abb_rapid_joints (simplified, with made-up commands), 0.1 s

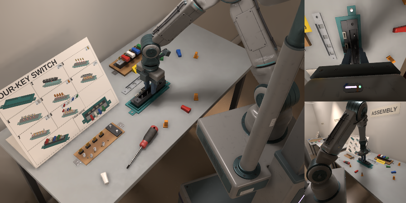R joints -14 39 39 113 -37 41 -44, 394 329 54, 0 1 -100, -87 -49 -1, 24. Torso joints 493. Base. Camera -538 646 1076, 63 -22 -75, -33 -95 1
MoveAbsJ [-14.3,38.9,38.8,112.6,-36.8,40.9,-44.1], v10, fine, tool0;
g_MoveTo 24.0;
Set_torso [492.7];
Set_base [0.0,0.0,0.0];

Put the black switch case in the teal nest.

MoveAbsJ [-14.5,39.1,38.6,112.4,-36.8,41.4,-44.0], v20, fine, tool0;
g_MoveTo 15.0;
Set_base [-0.3,0.0,0.0];
